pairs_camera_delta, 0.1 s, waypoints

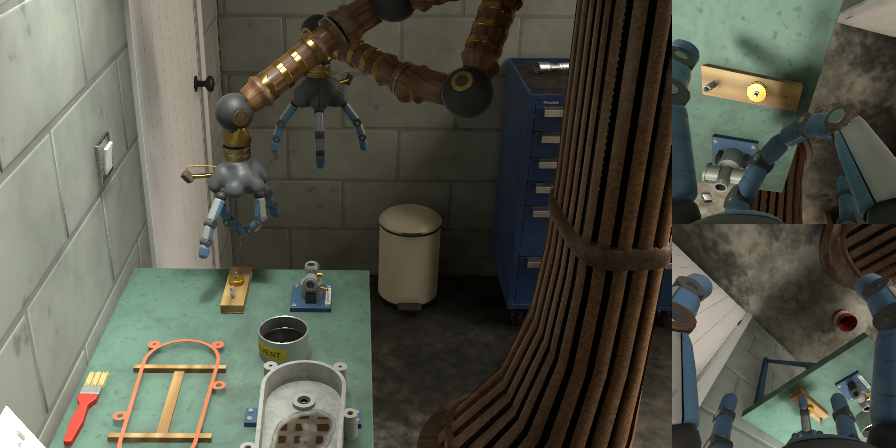R -41 -197 2120, 0 90 45, 4 45 -89, 195, tips 0 -110 179, 109 0 179, 0 109 179, -109 0 179. L -214 18 1915, -1 89 45, -82 -26 50, 0, tips 0 7 162, 121 0 174, 0 -8 163, -121 0 175. Camera 995, 0 -90 -45

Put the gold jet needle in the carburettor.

R: position x=+0 y=+0 z=+0 rotation rx=+0.0 ry=+0.0 rz=+0.1 | L: position x=+48 y=-17 z=-38 rotation rx=-0.3 ry=+0.2 rz=-0.4 grip=+1 thumb thumb_x=+0 thumb_y=-3 thumb_z=-2 middle middle_x=+0 middle_y=+3 middle_z=-3 ring ring_x=+0 ring_y=+0 ring_z=+0
